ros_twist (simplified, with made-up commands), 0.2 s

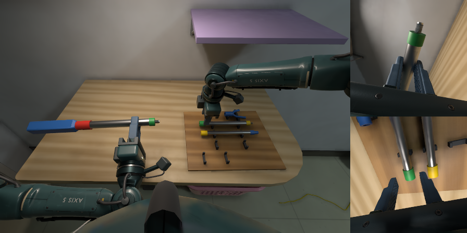R 541 -146 76, 18 0 -98, -98 3 -18, 40. L 429 95 178, 99 1 17, 17 -2 -98, 21. Base. Head -3 46. Camera 110 -4 529, 70 -4 -72, -5 -100 0

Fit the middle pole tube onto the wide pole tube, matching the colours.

right_twist: {linear: {x: 0.017, y: 0.004, z: -0.122}, angular: {x: 0.00, y: 0.00, z: 0.00}}
right_gripper: {position: 0.040}
left_twist: {linear: {x: 0.000, y: 0.000, z: 0.000}, angular: {x: 0.00, y: 0.00, z: 0.00}}
left_gripper: {position: 0.000}
cmd_vel: {linear: {x: 0.000, y: 0.000}, angular: {z: 0.00}}
head: {pan: 0.00, tilt: 0.00}
